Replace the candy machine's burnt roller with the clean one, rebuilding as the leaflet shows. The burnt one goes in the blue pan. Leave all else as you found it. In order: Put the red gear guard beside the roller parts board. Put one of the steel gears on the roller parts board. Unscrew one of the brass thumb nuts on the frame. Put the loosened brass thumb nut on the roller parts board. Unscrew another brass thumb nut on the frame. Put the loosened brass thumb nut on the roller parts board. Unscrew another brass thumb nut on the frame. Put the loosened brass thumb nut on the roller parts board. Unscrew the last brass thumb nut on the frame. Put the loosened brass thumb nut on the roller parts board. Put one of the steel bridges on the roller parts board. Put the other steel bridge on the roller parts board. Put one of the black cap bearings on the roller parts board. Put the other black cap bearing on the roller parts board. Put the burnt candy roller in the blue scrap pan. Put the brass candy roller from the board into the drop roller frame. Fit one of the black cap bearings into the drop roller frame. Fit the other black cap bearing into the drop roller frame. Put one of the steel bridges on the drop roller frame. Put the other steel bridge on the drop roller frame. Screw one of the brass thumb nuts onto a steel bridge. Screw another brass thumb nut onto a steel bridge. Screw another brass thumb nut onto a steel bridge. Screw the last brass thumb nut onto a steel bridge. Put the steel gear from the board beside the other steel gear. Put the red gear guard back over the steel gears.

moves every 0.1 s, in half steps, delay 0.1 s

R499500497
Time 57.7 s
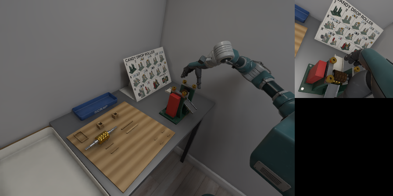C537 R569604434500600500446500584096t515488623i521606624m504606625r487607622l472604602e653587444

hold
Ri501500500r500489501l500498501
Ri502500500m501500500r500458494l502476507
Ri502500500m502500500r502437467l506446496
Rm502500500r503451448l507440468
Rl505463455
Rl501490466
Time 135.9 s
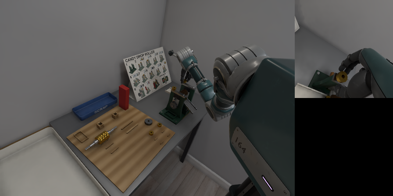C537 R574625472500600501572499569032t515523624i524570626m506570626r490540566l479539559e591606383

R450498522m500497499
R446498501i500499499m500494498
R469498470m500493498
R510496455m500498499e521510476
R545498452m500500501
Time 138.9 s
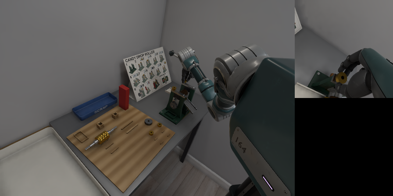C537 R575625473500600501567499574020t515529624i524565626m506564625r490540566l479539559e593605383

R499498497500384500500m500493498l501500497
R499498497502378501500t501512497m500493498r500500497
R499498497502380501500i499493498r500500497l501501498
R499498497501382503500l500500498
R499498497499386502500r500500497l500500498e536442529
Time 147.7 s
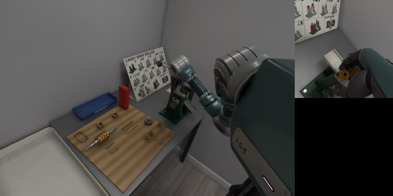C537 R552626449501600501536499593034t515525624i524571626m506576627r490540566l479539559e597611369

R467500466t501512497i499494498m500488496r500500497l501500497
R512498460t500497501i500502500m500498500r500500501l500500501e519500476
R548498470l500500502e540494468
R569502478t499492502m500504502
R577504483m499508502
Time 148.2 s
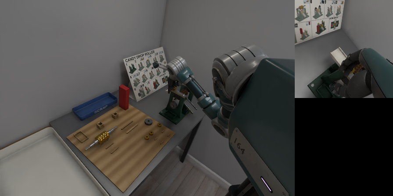C537 R551625442501600502534498594025t515525624i524568625m507562623r490540566l479539559e598612365

R560506508m499511503
R533506534i500507502m500503501
R487502537m500499500
R449498523i500501500
R431496515i500499500
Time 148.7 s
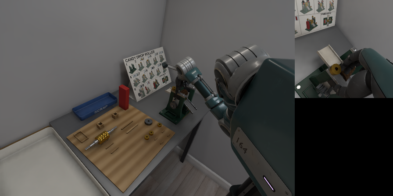C537 R558626447501600501535499594032t515524625i523572626m506571626r490540566l479539559e601611364

R430496512e457502545
R443498490i500495499e475502522
R469498466i500499500m501493499
R514498462
R550498471m500499500
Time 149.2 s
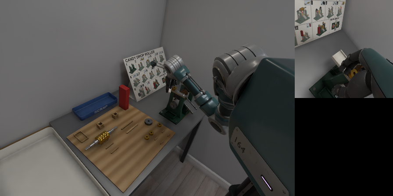C537 R546626444501600501535499594031t515524625i524570626m507569626r490540566l479539559e594612369

R569502478m499501500
R579504482m499505501
R561508506m499509503
R534506532i500507501
R487502537m499500500
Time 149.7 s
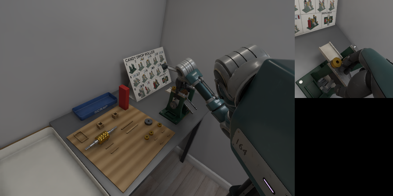C537 R559626443501600501535499594031t515524625i523568626m507571626r490540566l479539559e602611362

R449498523i500501500e470500543
R431496515e460502548
R430496512i501496499e457502545
R443498490i500495499m501497499e469506521
R468498465i500499500m501493498
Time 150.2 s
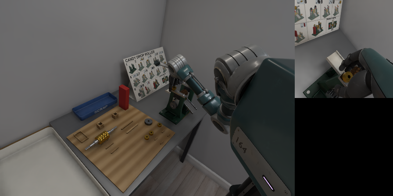C537 R548626449501600501535499593033t515524625i524570625m506574626r490540566l479539559e596611371

R513498459
R550498471m500499500
R571500479m499501501
R577504483
R560508505m499509503
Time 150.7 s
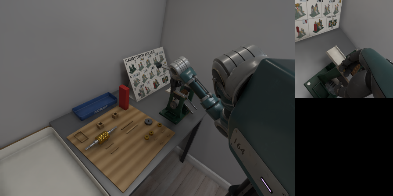C537 R553625441501600502534498594027t515524625i524565625m506566624r490540566l479539559e599611365

R534506532i500507501
R487502537m501500500e489494535
R449498523i500501500m500499500e471500545
R430496517
R427496513i501496500
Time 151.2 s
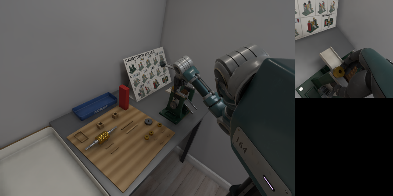C537 R555626448501600501536499593034t515524625i523575626m506571626r490540566l479539559e600610367

R443498490i500495499m501497499
R470498464i500499500m501493498
R515498460m500498499
R550498471
R569502478e550490460
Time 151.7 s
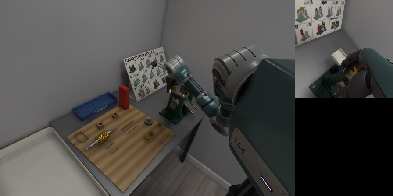C537 R547625443500600502534498594029t515524625i524570626m508565623r490540566l479539559e596612368

R579504482m499505502
R561508506m499509504
R533506534i500507501m500503501
R486502538m500500499
R449498523500500500500i500501500m500499499
